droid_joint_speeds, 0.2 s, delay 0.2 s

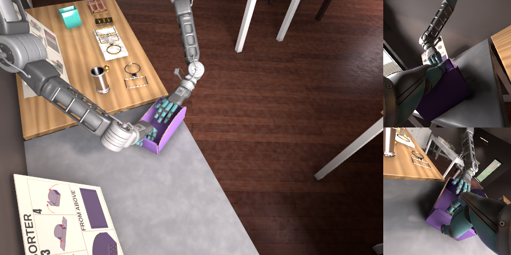R joints 27 11 -45 54 -110 73 77, 432 -53 803, -1 5 -100, -46 89 5, 17, tips 16 33 123, 21 64 125, 4 66 125, -12 69 122. L joints -11 20 -21 75 -77 40 71, 351 105 772, 20 -41 -89, -43 78 -45, 28, tips 50 -105 74, 27 -143 97, 4 -153 102, -17 -145 98. Torso joints 545. Base. Camera 924 -209 1607, -46 36 -81, 53 84 7

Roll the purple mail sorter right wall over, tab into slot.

[-0.01, 0.02, -0.07, 0.11, -0.13, -0.05, 0.15, 1.00, 0.000, 0.013, -0.003, -0.001, -0.006, -0.003, 0.000, 0.000, 0.000, 0.000, -0.007, -0.005, 0.00, 0.00, 0.00, 0.00, 0.00, 0.00, 0.00, 0.71, 0.000, 0.000, 0.000, 0.000, 0.000, 0.000, 0.000, 0.000, 0.000, 0.000, 0.000, 0.000, 0.000, 0.000, 0.000, 0.00]
